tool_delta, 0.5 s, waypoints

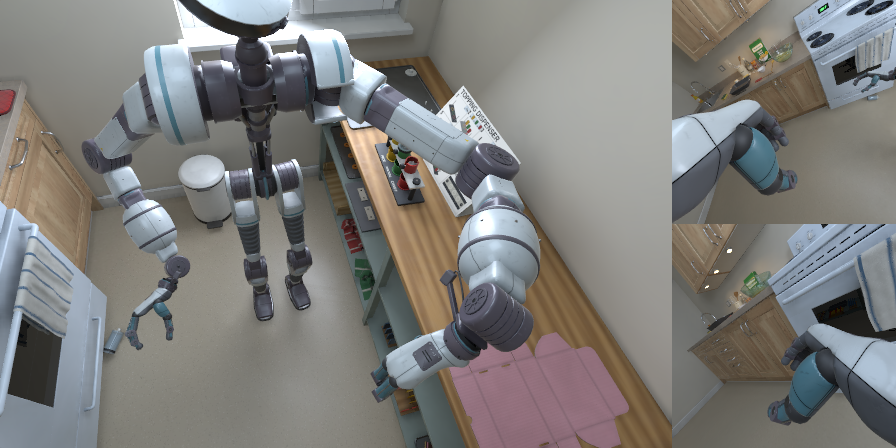R -517 1309 398, 29 42 -86, -92 -12 -37, 72, tips 22 12 153, 30 104 155, 6 104 154. L 179 784 180, 0 100 0, 87 0 49, 47, tips 22 -24 153, 30 -91 155, 6 -91 154. Base. Camera 2012, 6 83 56, 100 -7 0

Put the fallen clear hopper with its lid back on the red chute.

R481513473493497502501t500500500i500501500m500500500 L500500497500500500499t500500500i500500500m500500500 B500500500
